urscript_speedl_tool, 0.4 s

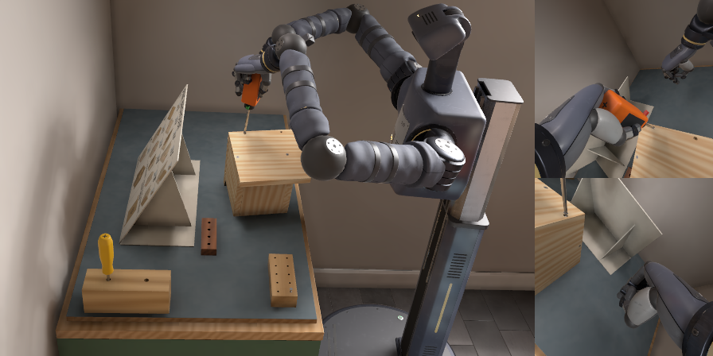R 10 882 1747, 0 100 0, -92 0 -38, 0, tips 21 44 80, 17 48 124, 7 43 74, -10 40 66, -22 39 59. L 11 730 1514, -8 97 21, 77 20 -60, 34, tips 27 -21 124, 23 -73 126, 6 -67 124, -10 -43 56, -22 -42 51. Base. Camera 1093, 4 55 83, 100 -8 0

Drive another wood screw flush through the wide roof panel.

speedl(in_tool([0.000, 0.000, 0.000, 0.00, 0.00, 0.00]), a=5) # right
rq_move(255) # right
set_thumb([0.000, 0.000, 0.000]) # right
set_index([0.000, 0.000, 0.000]) # right
set_middle([0.000, 0.000, 0.000]) # right
set_ring([0.000, 0.000, 0.000]) # right
set_little([0.000, 0.000, 0.000]) # right
speedl(in_tool([0.001, -0.002, 0.005, 0.00, 0.00, 0.00]), a=5) # left
rq_move(204) # left
set_thumb([0.000, 0.000, 0.000]) # left
set_index([0.000, 0.000, 0.000]) # left
set_middle([0.000, 0.000, 0.000]) # left
set_ring([0.000, 0.000, 0.000]) # left
set_little([0.000, 0.000, 0.000]) # left
set_base([0.000, 0.000, 0.000])
